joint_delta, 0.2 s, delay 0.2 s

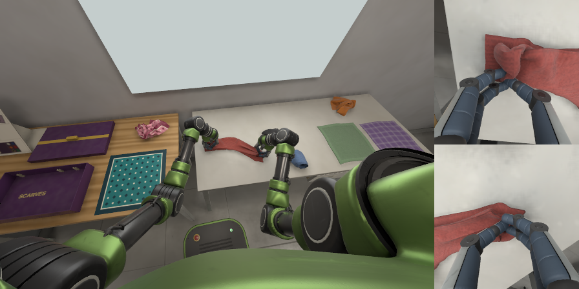R joints 26 1 109 36 -90 122, 478 -346 824, 0 0 -100, -78 -62 0, 0, tips 0 -5 144, 12 1 145, -12 4 146. L joints -24 26 76 36 -84 116, 579 -66 824, 1 0 -100, 1 -100 0, 0, tips 0 4 145, 12 -9 147, -12 -2 145. Torso joints 597. Base. Head -11 57. Camera 102 -15 1589, 53 -10 -84, -19 -98 0

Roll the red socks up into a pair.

R500500500500500500529t500481502i500520502m500518500 L500500500500500500532t500521501i500485500m500478502 B500500500
